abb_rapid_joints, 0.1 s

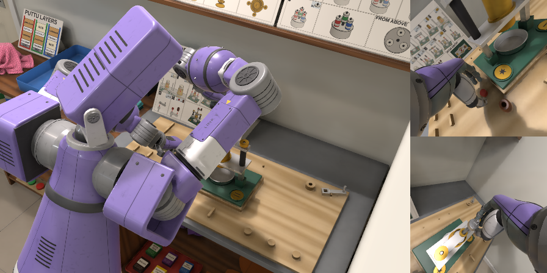R joints 141 20 -115 101 92 -101 140, 485 -110 295, 0 -1 -100, 39 -92 1, 10, tips 10 35 122, 22 63 124, 6 58 122, -10 43 56. L joints 104 36 -118 117 27 -59 92, 447 56 50, 0 0 -100, -96 28 0, 45, tips 15 -17 124, 24 -76 125, 6 -77 125, -10 -40 66. Torso joints 474. Base. Camera -414 -585 1100, 65 39 -65, 52 -85 1
T_ROB_R: MoveAbsJ [140.5,19.6,-114.8,101.4,91.8,-101.5,140.0], vmax, fine, tool0;
T_ROB_R: g_MoveTo 10.3;
T_ROB_R: Set_thumb [10.3,35.3,122.2];
T_ROB_R: Set_index [22.4,63.2,124.4];
T_ROB_R: Set_middle [5.7,57.9,122.5];
T_ROB_R: Set_ring [-10.3,42.9,55.7];
T_ROB_L: MoveAbsJ [103.8,36.2,-118.2,117.3,26.9,-58.6,91.8], vmax, fine, tool0;
T_ROB_L: g_MoveTo 44.5;
T_ROB_L: Set_thumb [15.3,-16.8,124.3];
T_ROB_L: Set_index [23.9,-75.8,125.1];
T_ROB_L: Set_middle [6.5,-76.8,125.5];
T_ROB_L: Set_ring [-9.8,-40.1,66.3];
Set_torso [474.0];
Set_base [0.0,0.0,0.0];

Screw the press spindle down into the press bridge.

T_ROB_R: MoveAbsJ [141.2,17.2,-116.2,97.4,95.7,-101.8,142.8], vmax, fine, tool0;
T_ROB_R: g_MoveTo 0.3;
T_ROB_R: Set_thumb [19.7,45.0,119.8];
T_ROB_R: Set_index [21.9,55.8,122.6];
T_ROB_R: Set_middle [5.7,57.3,122.4];
T_ROB_R: Set_ring [-10.3,42.1,56.0];
T_ROB_L: MoveAbsJ [104.0,36.3,-118.1,117.3,27.1,-58.4,91.6], vmax, fine, tool0;
T_ROB_L: Set_thumb [16.1,-16.2,124.4];
T_ROB_L: Set_index [23.6,-75.4,125.1];
T_ROB_L: Set_ring [-9.8,-39.8,66.2];
Set_torso [473.0];
Set_base [0.1,0.1,0.0];
